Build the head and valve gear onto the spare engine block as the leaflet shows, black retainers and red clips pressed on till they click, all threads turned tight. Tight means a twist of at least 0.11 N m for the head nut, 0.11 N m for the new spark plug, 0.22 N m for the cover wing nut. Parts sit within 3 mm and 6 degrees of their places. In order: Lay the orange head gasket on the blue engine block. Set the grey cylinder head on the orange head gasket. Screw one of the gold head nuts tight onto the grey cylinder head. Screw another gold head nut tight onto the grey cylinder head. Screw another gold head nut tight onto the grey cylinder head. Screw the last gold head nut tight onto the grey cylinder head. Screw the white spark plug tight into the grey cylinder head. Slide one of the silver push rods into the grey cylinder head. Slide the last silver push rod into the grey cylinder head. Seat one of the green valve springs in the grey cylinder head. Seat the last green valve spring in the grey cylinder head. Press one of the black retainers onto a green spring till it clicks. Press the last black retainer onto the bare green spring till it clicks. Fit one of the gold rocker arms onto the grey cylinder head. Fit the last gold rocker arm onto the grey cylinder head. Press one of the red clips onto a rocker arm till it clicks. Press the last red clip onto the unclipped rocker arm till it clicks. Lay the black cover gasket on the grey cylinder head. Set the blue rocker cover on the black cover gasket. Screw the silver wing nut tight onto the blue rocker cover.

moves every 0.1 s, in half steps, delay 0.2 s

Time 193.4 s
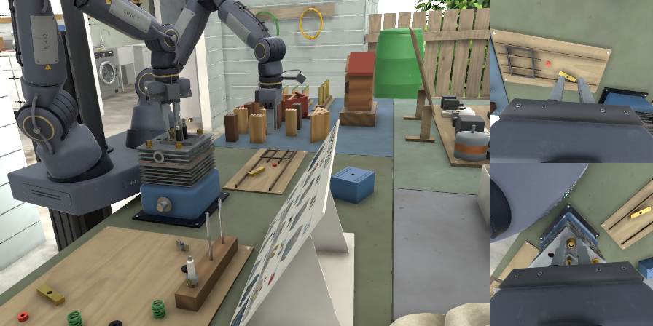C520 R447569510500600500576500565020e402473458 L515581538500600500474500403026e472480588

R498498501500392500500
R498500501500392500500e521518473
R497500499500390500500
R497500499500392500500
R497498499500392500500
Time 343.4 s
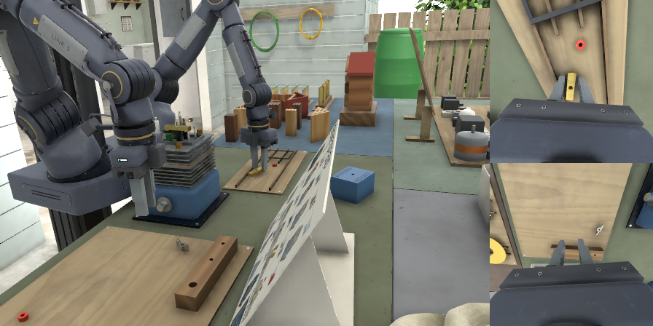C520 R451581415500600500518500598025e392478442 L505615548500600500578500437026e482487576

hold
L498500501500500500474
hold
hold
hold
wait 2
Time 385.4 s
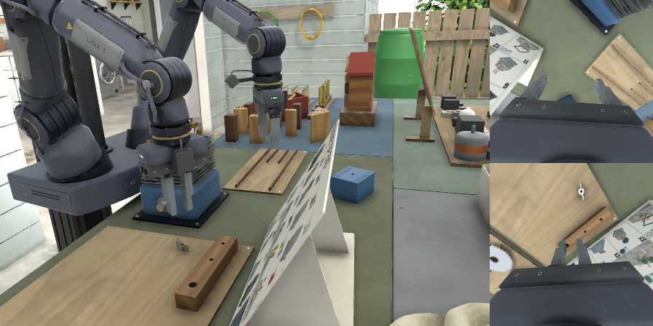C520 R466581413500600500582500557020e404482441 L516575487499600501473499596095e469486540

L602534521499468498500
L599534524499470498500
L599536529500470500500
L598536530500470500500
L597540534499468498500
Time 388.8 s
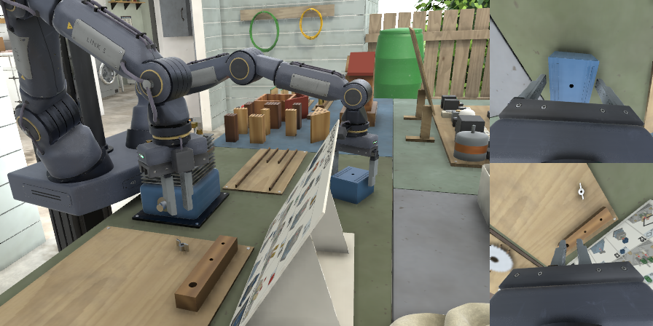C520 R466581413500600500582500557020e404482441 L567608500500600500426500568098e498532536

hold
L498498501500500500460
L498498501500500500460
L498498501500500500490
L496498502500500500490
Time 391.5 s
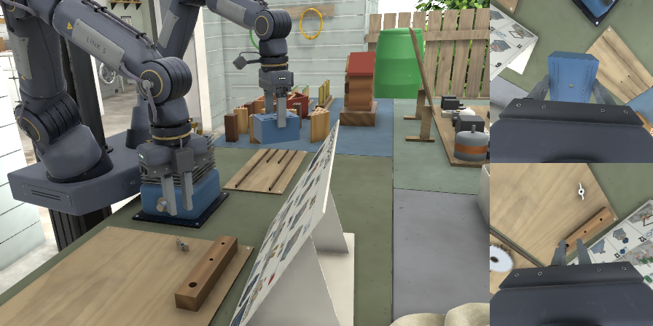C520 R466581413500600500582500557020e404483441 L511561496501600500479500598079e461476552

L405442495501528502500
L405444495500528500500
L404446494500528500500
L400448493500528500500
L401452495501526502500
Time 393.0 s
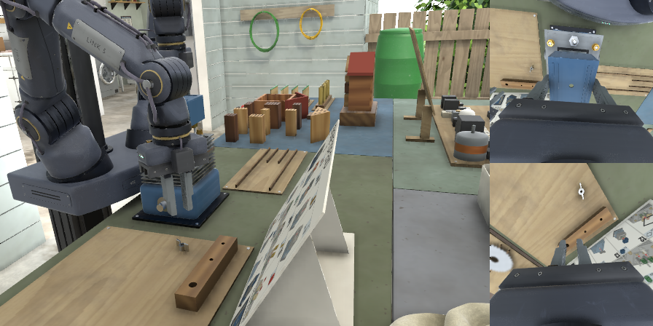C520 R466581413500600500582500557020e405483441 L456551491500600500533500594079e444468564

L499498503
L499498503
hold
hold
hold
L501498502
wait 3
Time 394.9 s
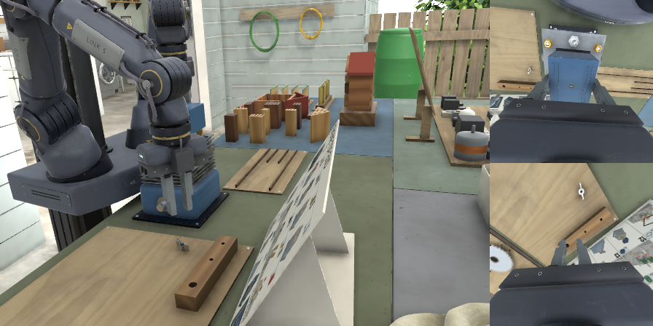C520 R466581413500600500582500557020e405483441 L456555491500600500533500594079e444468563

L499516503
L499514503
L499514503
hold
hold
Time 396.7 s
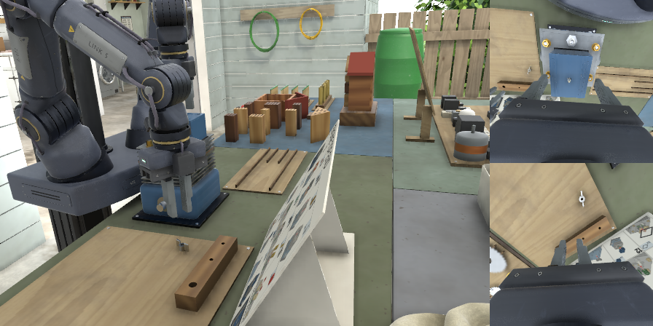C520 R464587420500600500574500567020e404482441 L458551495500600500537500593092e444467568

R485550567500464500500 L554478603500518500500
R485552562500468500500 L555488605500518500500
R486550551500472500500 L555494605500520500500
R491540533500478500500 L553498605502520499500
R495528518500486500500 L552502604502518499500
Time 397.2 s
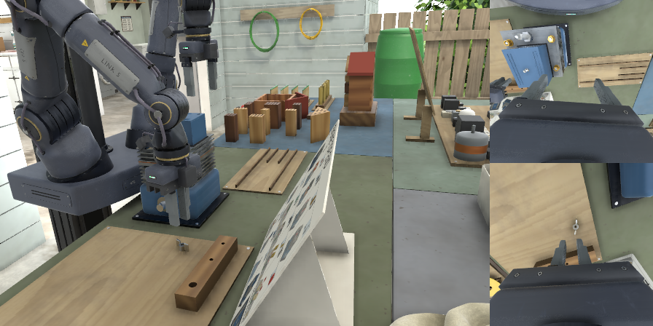C520 R461600435500600500552500586020e409483442 L472546520500600499552501586092e442468591

R497516508 L553504601502518499500
R499508503 L553508601502518499500
R497504499 L554512603502520499500
L546518589502518499500
L535522570502514499500
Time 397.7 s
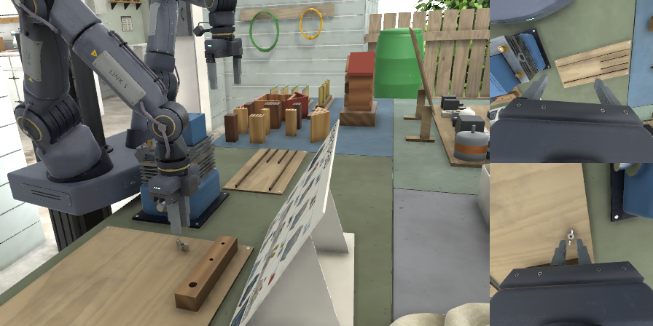C520 R460605437500600500546500589020e411485441 L486548547500600500566501575092e436471605

L522520543
hold
L500502504499502498500
hold
L498498501500500500500
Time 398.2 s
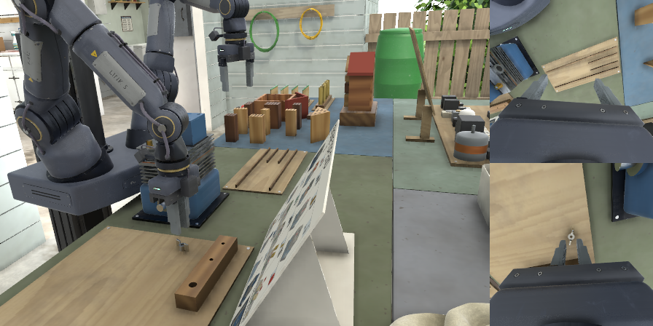C520 R460605437500600500546500589020e411485441 L491551557500600500571500571092e434472606

hold
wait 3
L497498499
hold
hold
hold
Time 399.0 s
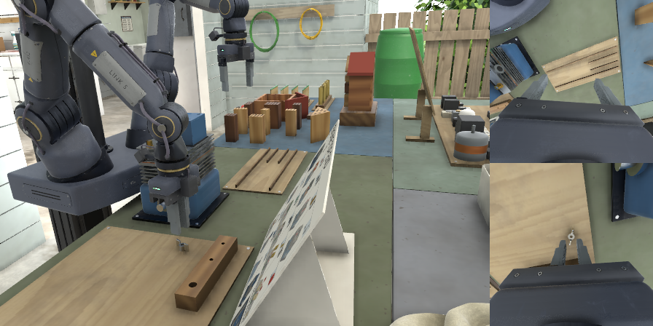C520 R460605437500600500546500589020e411485441 L491551557500600500571500571092e434472606

R498504501500506500500
R498508501500512500500
R500514500500520500500
R500516500500528500500
R498518501500530500500
R498518501499526498500
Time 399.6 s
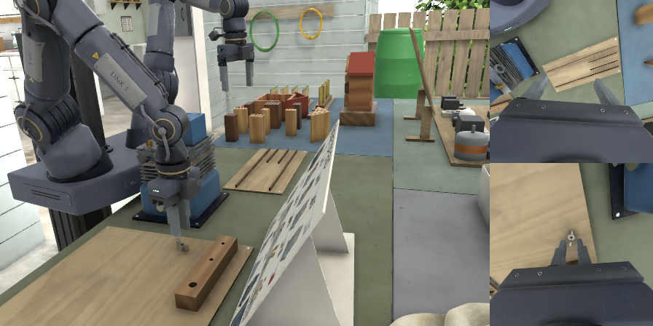C520 R460607437500600500555500583020e414486442 L491551557500600500571500571092e434472606

R498520501499518498500e513512494
R498522501e511514490
R498516501e510512493
R498508501e508506498
Re504502498
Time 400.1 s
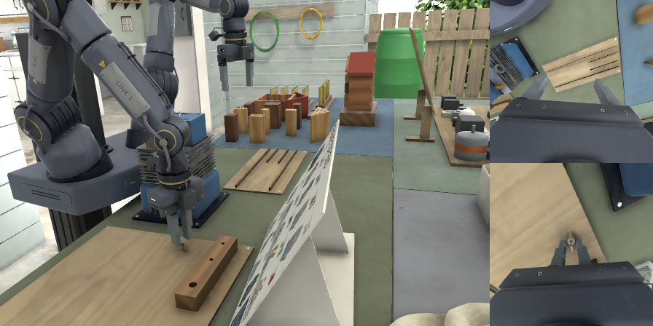C520 R460613437500600500568500573020e417489441 L491551557500600500571500571092e434472606

R498500501
hold
R498500501500502500480
hold
hold
hold
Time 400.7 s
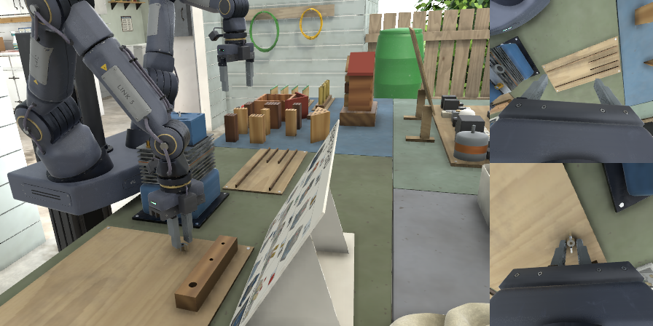C520 R460613437500600500569500572020e418489441 L491551557500600500571500571092e434472606

hold
hold
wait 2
R498480501500496500500
R498460501500492500500
R498450501500482500500
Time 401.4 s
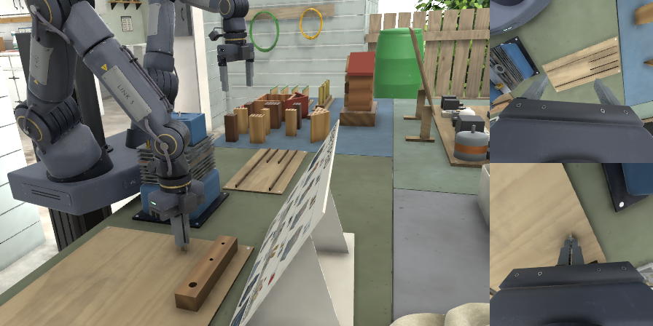C520 R460613437500600500569500573004e417488441 L491551557500600500571500571092e434472606

R500452504500470500500
R498450505500464500500 L498500501
R498448510500462500500
R497448512500462500500
R498448514500462500500
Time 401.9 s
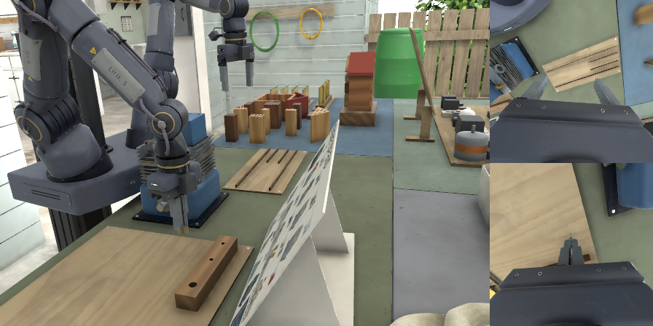C520 R460601438500600499551500586004e407483442 L491551557500600500571500571092e434472606

R497450517501462502500
R498450519501462502500
R498450523502462499500
R498450523502462499500
R497452526500462500500
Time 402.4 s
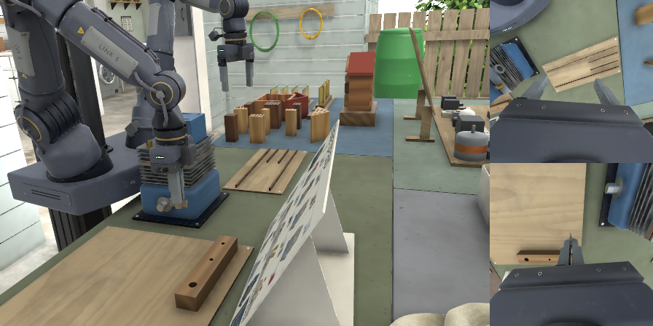C520 R460587442500600500518500598004e399478444 L491551557500600500571500571092e434472606

R497454526500462500500
R497456528500462500500
R497454528500462500500
R496456530500462500500
R497456532500462500500
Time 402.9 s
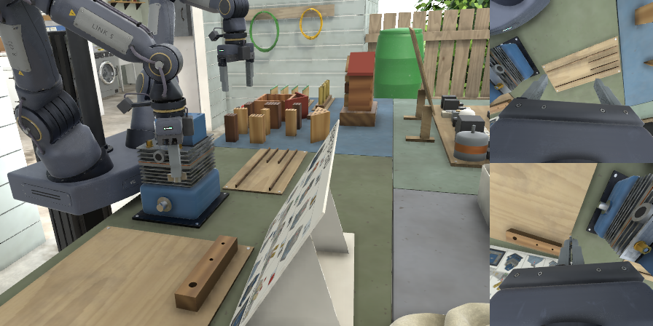C520 R460575449500600500483500599004e392475447 L491551557500600500571500571092e434472606

R497458532500462500500
R495458533500462500500
R496460535500462500500
R497458537500462500500
R495460537501462502500
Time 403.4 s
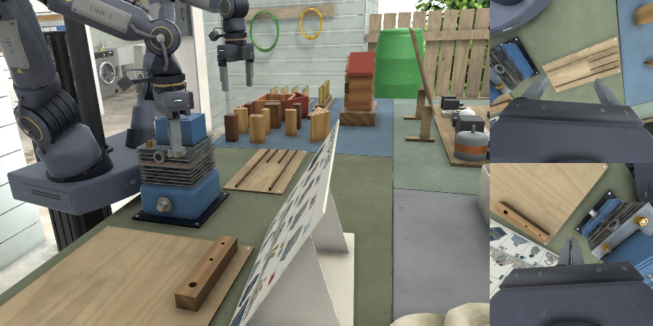C520 R459564457500600500451500587004e387473450 L491551557500600500571500571092e434472606

R495460537500462500500
R495462537500462500500
R495462537500462500500
R496464539500462500500
R496464539500462500500
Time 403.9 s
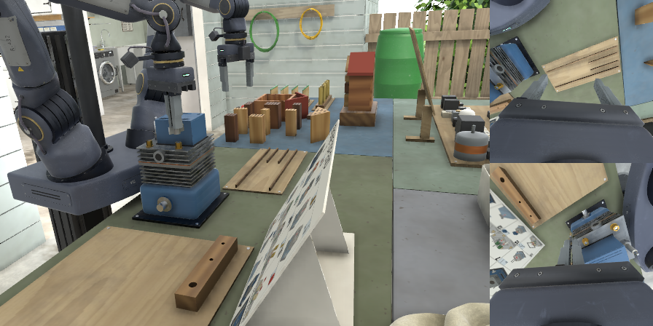C520 R458554467500600500424500565004e385472452 L491551557500600500571500571092e434472606

R494466540500462500500
R495464542500462500500
R496466544500462500500
R496468544503462501500
R494470545501462502500
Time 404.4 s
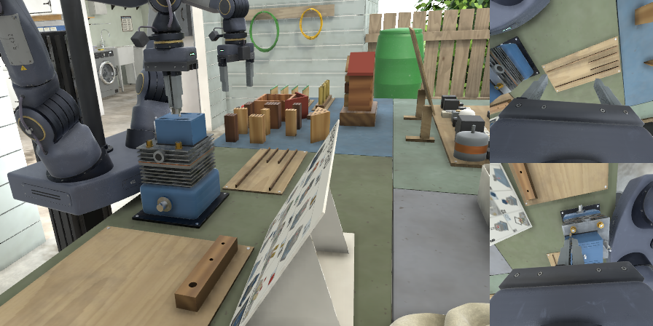C520 R458545477500600499406501535004e385471453 L491551557500600500571500571092e434472606

R494472545500462500500
R495478546500462500500
R495486542500466500500
R497508528500478500500
R497528512502490499500
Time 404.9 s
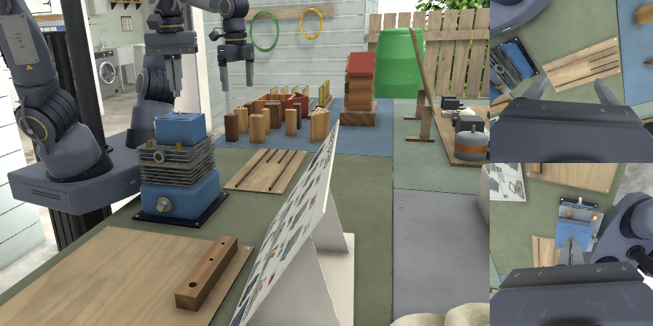C520 R457538489500600500400500501004e388471454 L491551557500600500571500571092e434472606

R497524503502496499500
hold
hold
hold
hold
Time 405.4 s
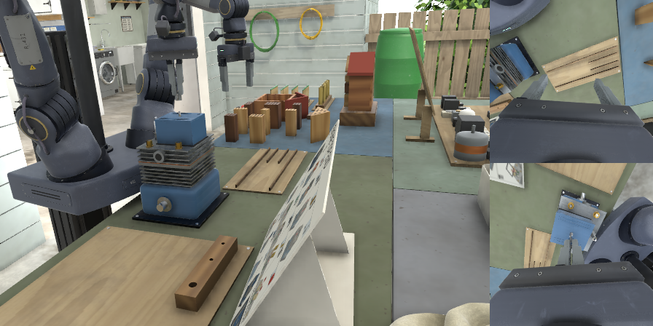C520 R457542491500600500400500493004e389471454 L491551557500600500571500571092e434472606

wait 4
R496516500
R496530500
R497534499
R497530499
R497526499
R497520499
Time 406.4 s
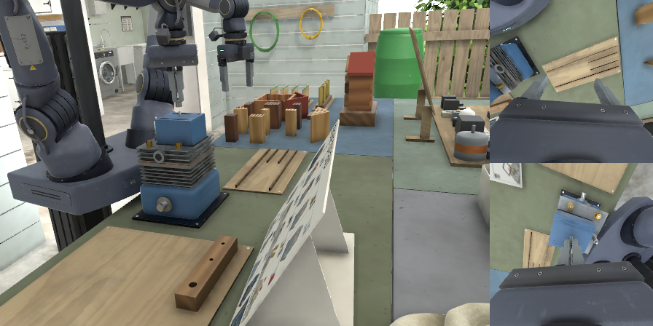C520 R457548491500600500400500493004e390472454 L491551557500600500571500571092e434472606

R498510501
R498502501
hold
hold
R498500501500546500500
R498502501500592500500
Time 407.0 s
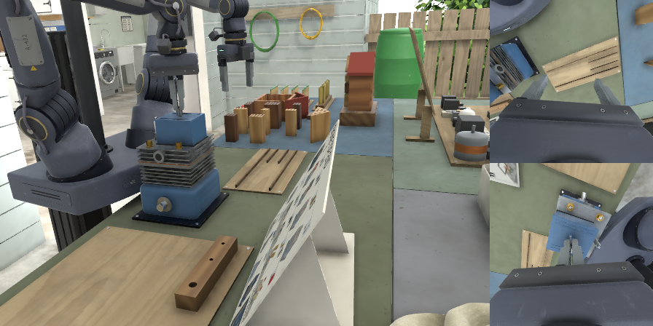C520 R456551491500600500400500493004e391472453 L491551557500600500571500571092e434472606

R498502501499614498500
R498500501500614500500
R498500501500616500500
R498500501500614500500
R498502501500614500500
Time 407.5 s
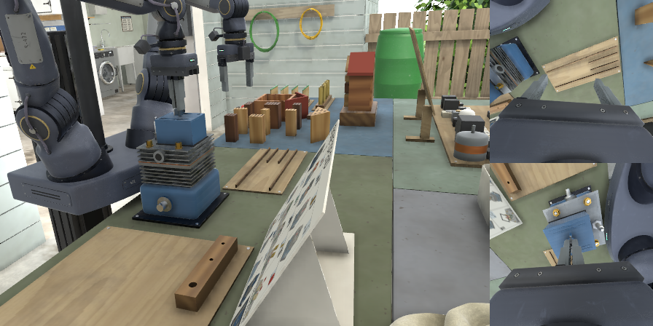C520 R456551491500600500428500570004e390471457 L491551557500600500571500571092e434472606

R498502501500616500500
R498500501500618500500
R498500501500614500500
R498500501500618500500
R498500501500616500500
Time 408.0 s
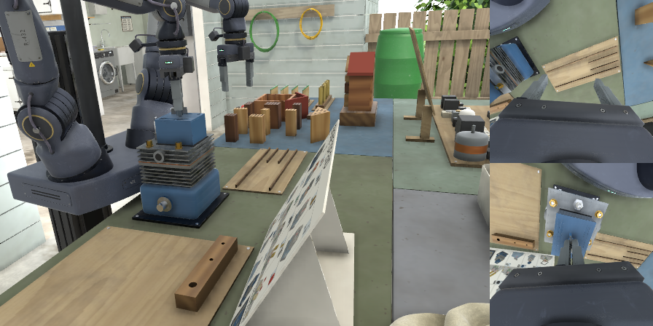C520 R456551491500600500523500597004e389469460 L491551557500600500571500571092e434472606

R498500501500614500500
R498500501500614500500
R498500501500616500500
R498500501500614500500
R498500501499614498500
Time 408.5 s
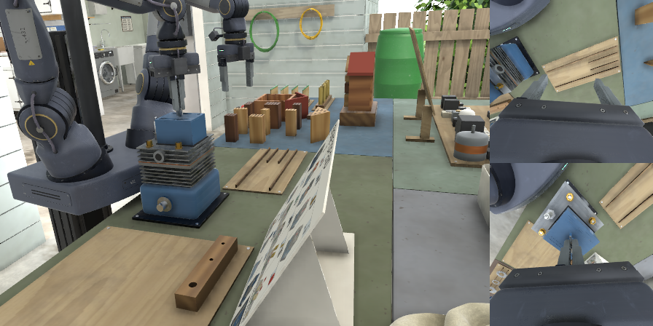C520 R456551491500600500596500529004e388469462 L491551557500600500571500571092e434472606

R498500501499614498500
R498500501500616500500
R498502501500610500540
R498502501500572500540
R498500501500526500540
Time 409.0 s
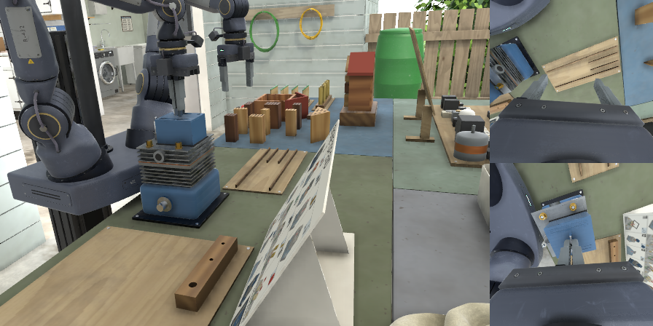C520 R456552491500600500574500433004e387468465 L491551557500600500571500571092e434472606

R497500499500504500536
hold
hold
R497498499499492498500
R498498501499456498500
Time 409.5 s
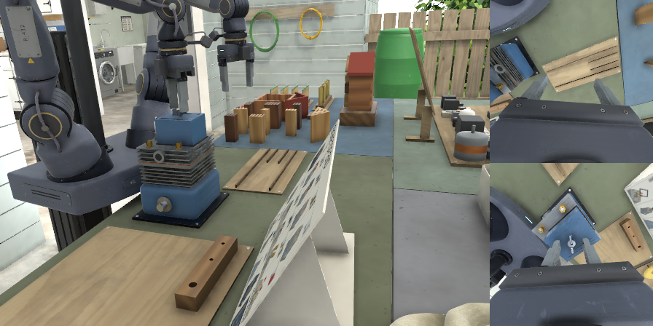C520 R456552491500600500558501419044e387468465 L491551557500600500571500571092e434472606

R498498501500416500500
R498500501500396500500
R497498499500390500500
R497498499500392500500
R497498499500392500500e506506484
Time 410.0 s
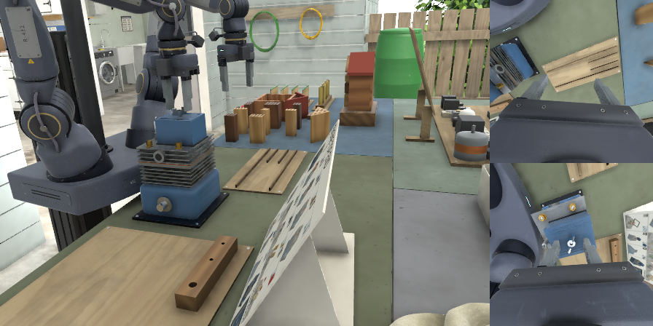C520 R456552491500600500594500465046e387468464 L491551557500600500571500571092e434472606

R498498501500392500500
R498498501500392500500
R498498501500390500500
R497498499500390500500
R497498499500390500500
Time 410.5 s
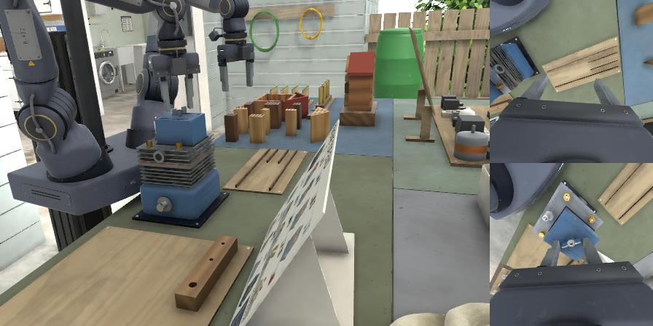C520 R457551491500600500581500558046e388469460 L491551557500600500571500571092e434472606

R498498501500392500500
R498498501500392500500
R498498501500392500500
R497500499500392500500
R496500500500398500500
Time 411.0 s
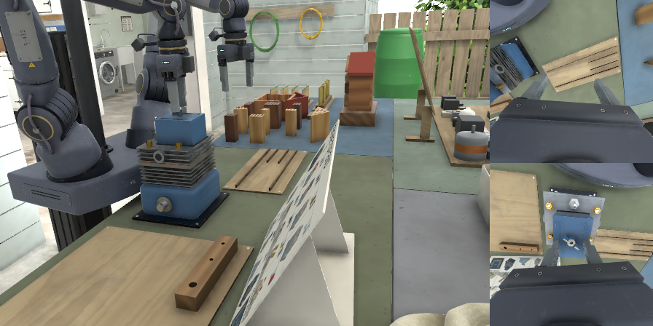C520 R457551491500600500496500600046e389470458 L491551557500600500571500571092e434472606

R496498500500436500500
R498498501500476500500
hold
R498500501500500500460
R498500501500500500460
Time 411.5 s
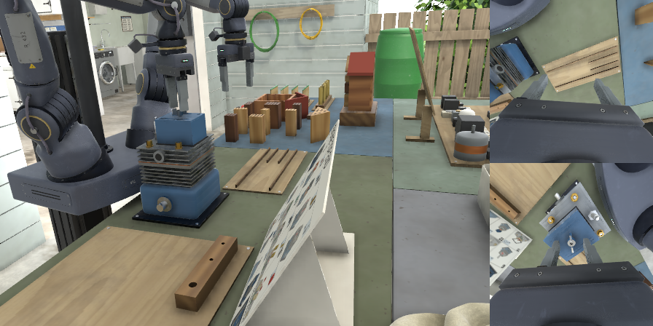C520 R457551491500600500442500581046e390471457 L491551557500600500571500571092e434472606

R497500499500500500460
R497498499500500500460
R496498500499500498471
hold
hold
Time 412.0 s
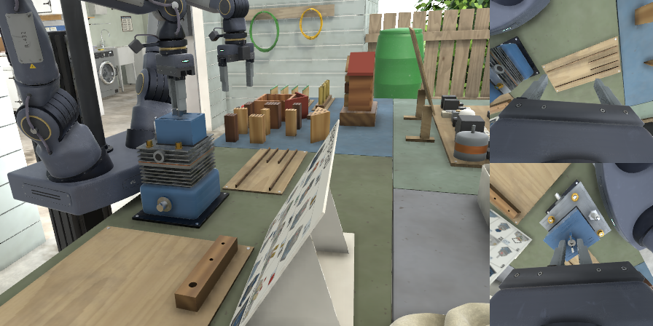C520 R457551491500600500441500581008e390471457 L491551557500600500571500571092e434472606

hold
R498500501500508500500
R498500501500544500500
R498500501500584500500
R498500501500606500500
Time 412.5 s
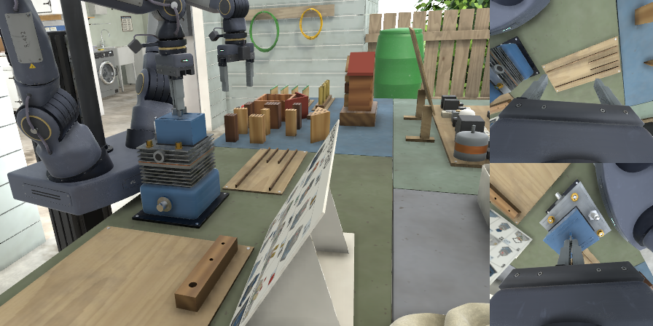C520 R456551491500600500445500584004e389470457 L491551557500600500571500571092e434472606

R498500501500610500500
R498500501500610500500
R498500501500608500500
R498500501500608500500
R498500501500610500500
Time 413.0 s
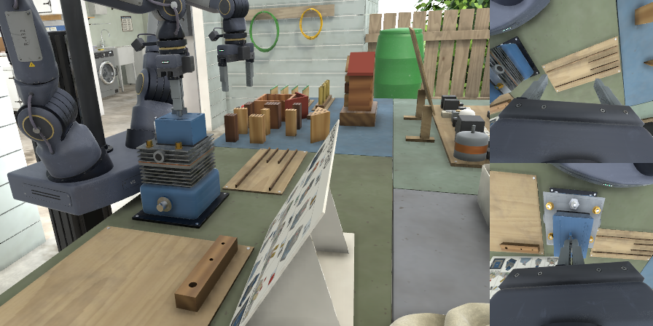C520 R456551491500600500535500594004e389469460 L491551557500600500571500571092e434472606

R498500501500610500500
R498500501502610499500
R498500501502610499500
R498500501500608500500
R498500501500610500500
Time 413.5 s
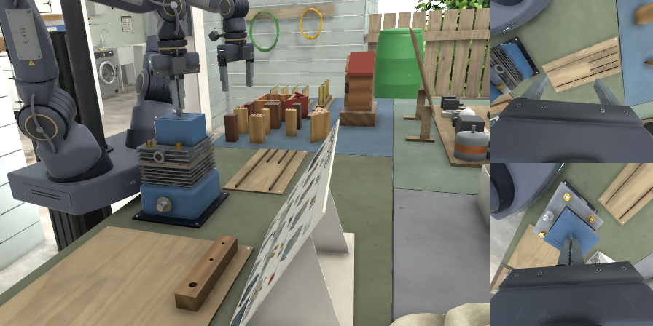C520 R456551491500600500597500523004e388469462 L491551557500600500571500571092e434472606

R498500501499608498500
R498500501499610498500
R498500501500600500540
R498500501500564500540
R498498501500526500540
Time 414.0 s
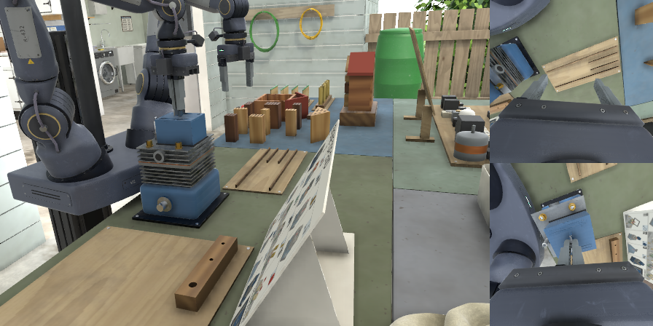C520 R456551491500600500573500432004e387468465 L491551557500600500571500571092e434472606

R498498501500504500540
R498498501500500500540
R497500499500500500533
hold
hold
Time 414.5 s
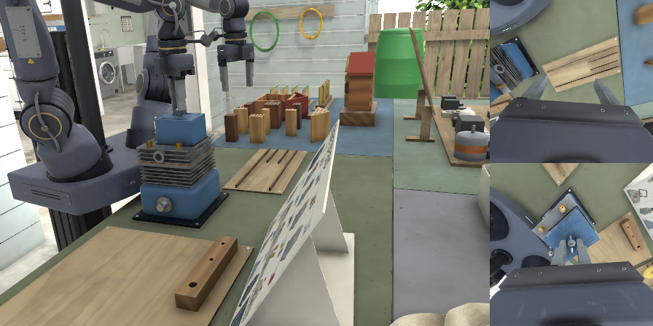C520 R457551492500600500558500419035e387468465 L491551557500600500571500571092e434472606

R498498501499492498500
R498498501499456498500
R497498499500416500500
R497500499500394500500
R498500501500390500500
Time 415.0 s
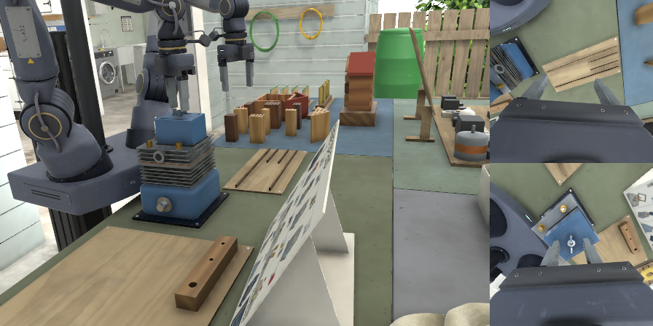C520 R457551491500600500573500432046e387468464 L491551557500600500571500571092e434472606

R498500501500390500500
R497498499500392500500
R497498499500390500500
R496498502500390500500
R498500501500392500500
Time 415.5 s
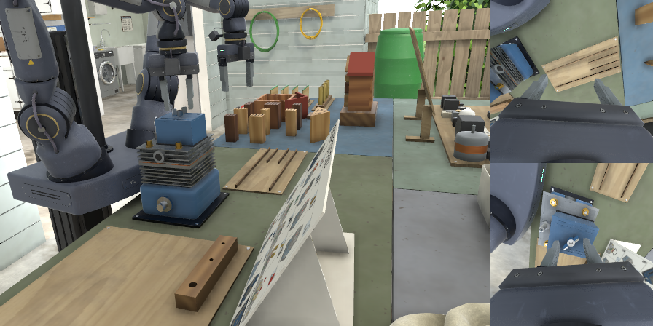C520 R457551491500600500597500523046e388469462 L491551557500600500571500571092e434472606

R497500499500392500500
R497500499500390500500
R498498501500390500500
R498498501500390500500e508508483
R498498501500392500500
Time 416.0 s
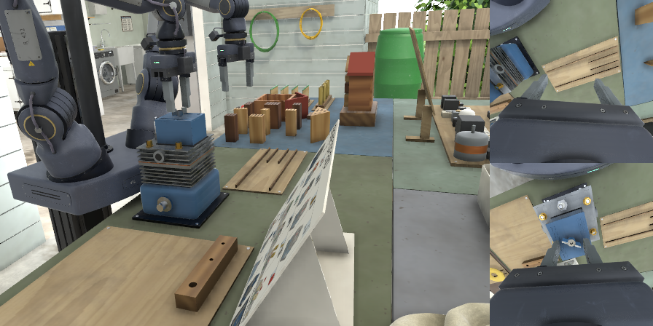C520 R456551491500600500535500594046e389469460 L491551557500600500571500571092e434472606

R497500499500392500500
R498500501500398500500
R496500502500434500500
R498498501500474500500
R497498499
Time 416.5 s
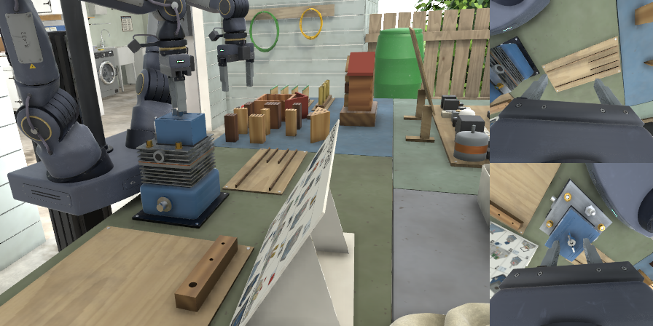C520 R457551491500600500445500584046e390471456 L491551557500600500571500571092e434472606

R497500499500500500460
R497500499500502500460
R498498501500500500460
R498498501
hold
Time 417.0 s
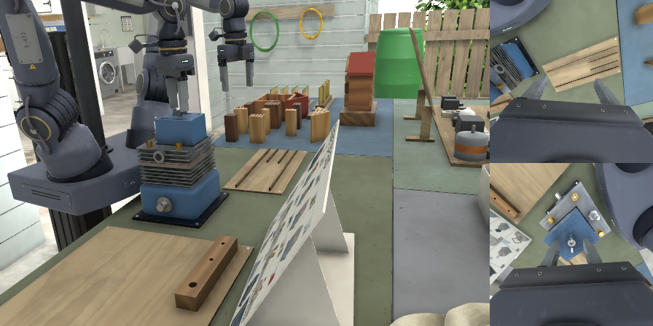C520 R457551491500600500441500581046e390471456 L491551557500600500571500571092e434472606

R496500500499502498464
hold
R498498501500500500500
hold
hold
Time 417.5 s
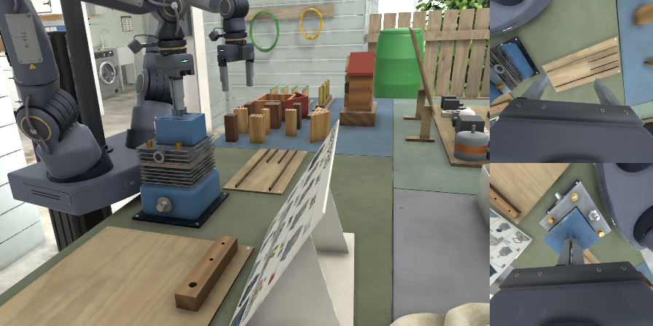C520 R456551491500600500442500581004e390471456 L491551557500600500571500571092e434472606

R498498501500544500500
R498498501500588500500
R498498501500608500500
R498498501500606500500
R498498501500610500500
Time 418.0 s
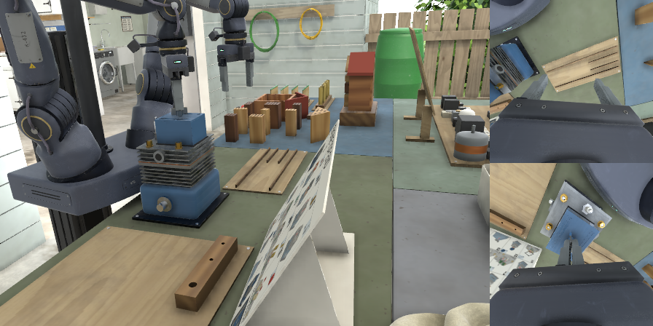C520 R456551491500600500487500599004e389470458 L491551557500600500571500571092e434472606

R498498501500610500500
R498498501500610500500
R498498501500608500500
R498498501500610500500
R498498501500610500500
